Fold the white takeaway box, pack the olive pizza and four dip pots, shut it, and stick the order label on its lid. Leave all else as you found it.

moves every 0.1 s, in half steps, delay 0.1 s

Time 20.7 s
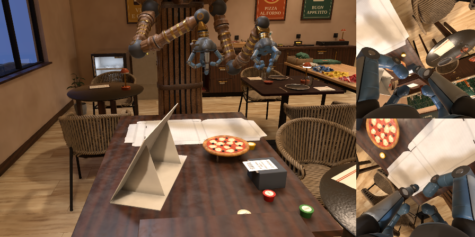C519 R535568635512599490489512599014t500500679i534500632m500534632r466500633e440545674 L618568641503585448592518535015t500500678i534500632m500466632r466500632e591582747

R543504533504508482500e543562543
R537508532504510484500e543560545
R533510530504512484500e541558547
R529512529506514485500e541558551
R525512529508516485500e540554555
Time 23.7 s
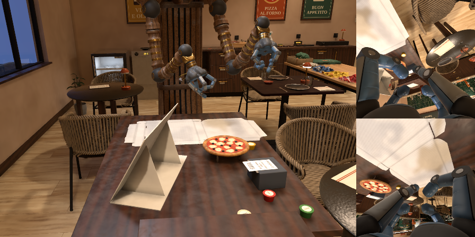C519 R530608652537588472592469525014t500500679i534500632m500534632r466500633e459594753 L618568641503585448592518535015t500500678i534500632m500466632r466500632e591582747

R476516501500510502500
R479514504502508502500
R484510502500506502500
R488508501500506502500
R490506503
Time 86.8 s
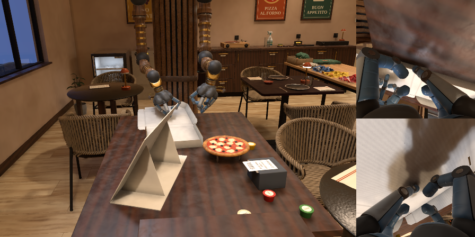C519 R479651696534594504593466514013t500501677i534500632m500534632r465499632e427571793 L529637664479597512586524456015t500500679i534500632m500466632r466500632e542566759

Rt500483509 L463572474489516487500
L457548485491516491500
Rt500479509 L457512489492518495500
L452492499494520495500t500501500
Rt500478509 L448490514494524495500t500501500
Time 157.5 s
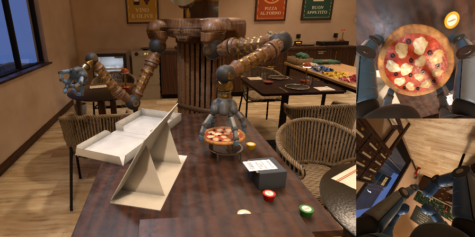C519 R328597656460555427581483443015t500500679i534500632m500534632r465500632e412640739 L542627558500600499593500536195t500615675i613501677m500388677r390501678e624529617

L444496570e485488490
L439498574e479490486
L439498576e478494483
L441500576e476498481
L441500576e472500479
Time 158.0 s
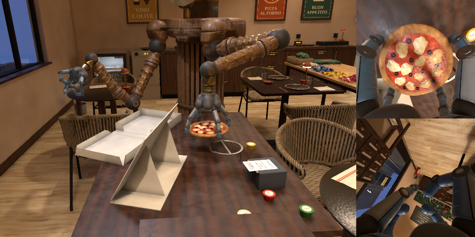C519 R328597656460555427581483443015t500500679i534500632m500534632r465500632e412640739 L526627577501600499593500536195t500614676i612501677m500389677r392501679e619526614

L439500576e468496476
L439500576e465498474
L441498576502502500500e459502471
L441498576t500493502i488499503m501510503r509499502e451506468
L441500574e447504468
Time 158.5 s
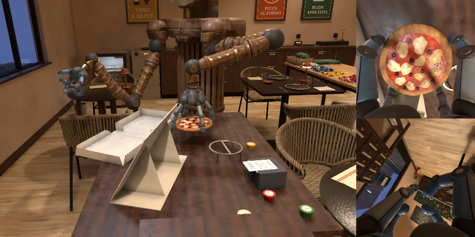C519 R328597656460555427581483443015t500500679i534500632m500534632r465500632e412640739 L509627598501600499593500536195t500613676i611501678m500390678r393501679e608526606

L441500574e441504467
L439500576e440506465
L439500576e429504466
L441500576e425508467
L441500574e423510469
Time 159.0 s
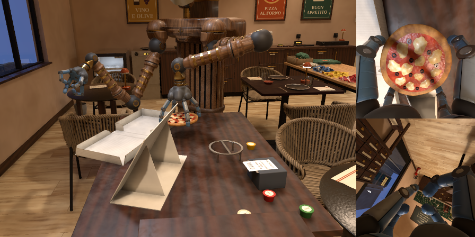C519 R328597656460555427581483443015t500500679i534500632m500534632r465500632e412640739 L492627617501600499593500536195t500612676i610501678m500390678r394501679e589527597

L441500574m502511503e413510472
L441500576r507500502e408512474
L441500576m502510503e406512477
L441500574e401512483
L439500574e399514487
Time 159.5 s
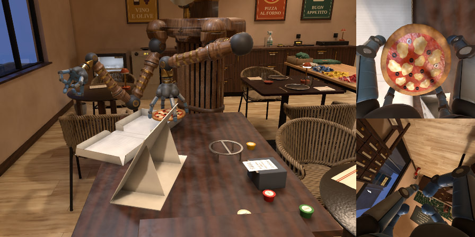C519 R328597656460555427581483443015t500500679i534500632m500534632r465500632e412640739 L476627637501600499593499536195t500611676i610501678m501391678r395501679e563529590

L439498574e396514492
L441498576t500495502i490498503r506500502e398512497
L441500576e393514504
L442502572e394510510
L446506568e402514515
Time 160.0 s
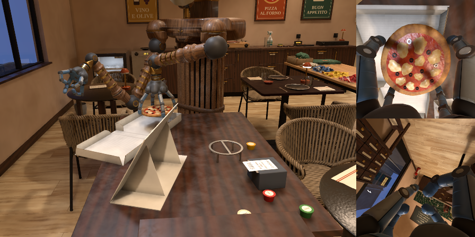C519 R328597656460555427581483443015t500500679i534500632m500534632r465500632e412640739 L459627657501600500593499536195t500611677i609501678m501391678r395501679e533532590

L457522558e422526513
L469542543e440536511
L483566522e465548506
L495580509e484554500
Re502498500 L502572502e494546501
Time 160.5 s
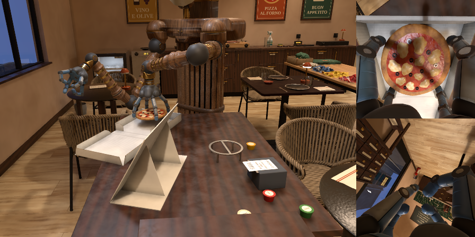C519 R328597656460555427581483443015t500500679i534500632m500534632r465500632e412640739 L451641667501600500594499535195t500610677i609501678m501391678r395501680e517543592

Re498500498 L504554500t500495501e498532500
L502536500e500522500
L502520500
L502510500
hold
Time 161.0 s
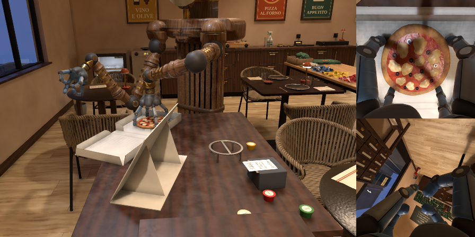C519 R328597656460555427581483443015t500500679i534500632m500534632r465500632e411640739 L451651667500600500594500535195t500610677i609500678m501392678r395501680e516549593

Lm503510503r505500501
hold
hold
Lr504500502
L502500500m502509503
hold
L502500500
Li490498503r505500501
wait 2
L502502500t500498501i495499502m501504502r502500501
Lt500499500i501500500m500501500r500500501
Lt500501500m500499500r499500500
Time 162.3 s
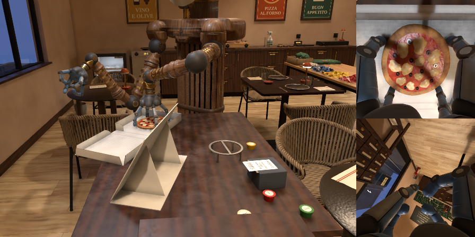C519 R328597656460555427581483443015t500500679i534500632m500534632r465500632e411640739 L451651666500600500594500535195t500610677i609500678m501392678r395501680e517549592

L502500502t500502500i502500500m500499500r498500500
L502498502t500503500i502500500m500498500r498500499
L502494502t500503500i503500500m500498500r497500499
L502478500t500507497i506500497m500492496r490500495
L502456500t500510494i510500494m499486492r483499490
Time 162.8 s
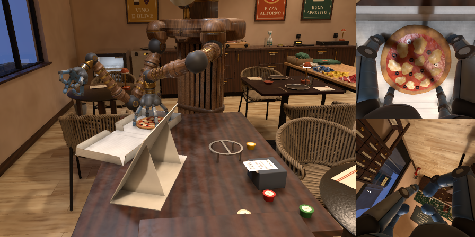C519 R328597656460555427581483443015t500500679i534500632m500534632r465500632e411640739 L451648666500600500594500535195t500615676i614500677m501387677r389501678e517548592

L505434494t500511493i511500492m499487491r484499490e515452496
L511422489500498500500t500506496m499493495r492500495e525440495
L525432475500494500500i504500497
L539454456498490500500
L552476435498488502500r501500500
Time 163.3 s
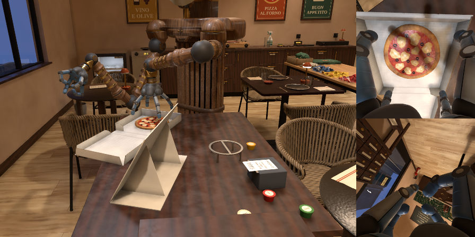C519 R328597656460555427581483443015t500500679i534500632m500534632r465500632e412640739 L456631660500600499592501539195t500625670i624500670m500376670r375500670e528535590

L563492425498486502500e616482485
L569500419498484502500e617482495
L569502419498484500500e617482501
L568502417496484500500e618484505
L568500417496486502500e619486513
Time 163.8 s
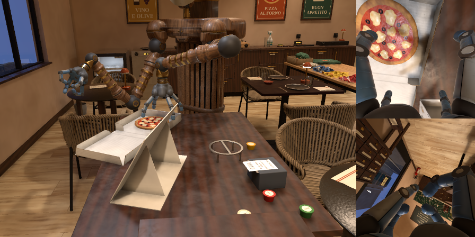C519 R328597656460555427581483443015t500500679i534500632m500534632r465500632e412640739 L474630638498600497585503552195t500624670i625500670m500376670r376500670e561530589

L567500419496486502500e617486519
L567500419496484502500e608486526
L569500421496482502500e603486532
L571500423496482502500e594486537
L571498425496478502500e594488539
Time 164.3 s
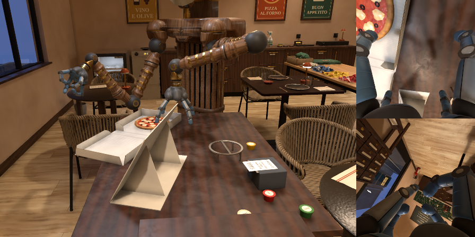C519 R328597656460555427581483443015t500500679i534500632m500534632r465500632e412640739 L493629616497600494576506564195t500624670i625500670m500376670r376500670e592527598

L572498432494474503500e590488544
L577496438491470507500e591490552
L579494442491466507500e592494557
L579492444489464507500e582496558
L579496444489466507500e580496561
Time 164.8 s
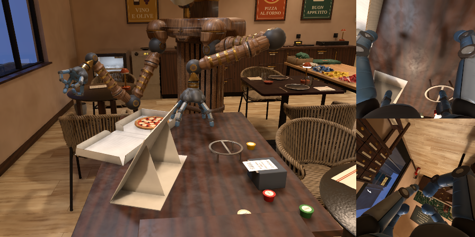C519 R328597656460555427581483443015t500500679i534500632m500534632r465500632e412640739 L514628598494599486554515583195t500624670i625500670m500376670r376500670e617525613

L579494444491466509500e573498565
L579494444491464509500e569502564
L575492444489464509500e558506559
L568492447491468507500e549506552
L542496468494482503500
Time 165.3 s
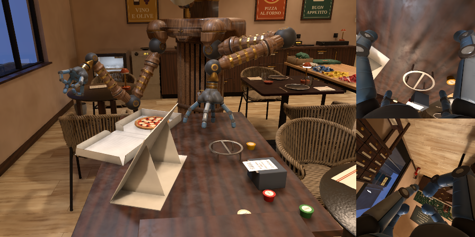C519 R328597656460555427581483443015t500500679i534500632m500534632r465500632e412640739 L535626582492597476523525594195t500624670i625500670m500376670r376500670e635525630

L513500491496494502500
hold
hold
hold
hold
L498500504
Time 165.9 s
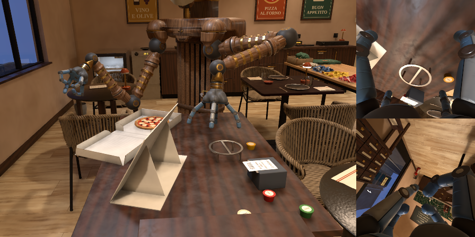C519 R328597656460555427581483443015t500500679i534500632m500534632r465500632e412640739 L537626581492596474520527594195t500624670i624500670m500376670r376500670e636526631

hold
hold
hold
L521494474495486506500t500494504i494500504m500506504r505500504
L540488446493472511500t500488507i488500507m500511507r510500507e527512531
L546486435490466515500t500488508i488500508m500512508r512500508e526514533
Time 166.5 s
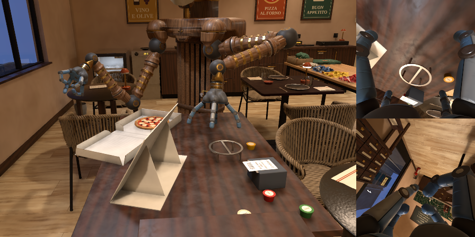C519 R328597655460555427581483443015t500500679i534500632m500534632r465500632e412640739 L540625577491595471512530595195t500621672i622500671m500378672r378500672e639527635

L540484432488466515500t500491505i489500506m500512506r513500506
L536482432488468515500t500493502i489500503m500512503r513500503
L536482432488468515500t500493501i488500501m500512501r512500501
L536484434488468515500i494500500m500506500r506500500e509522511
L536484434488468515500t500496500i495500500m500504500r503500500e505520507
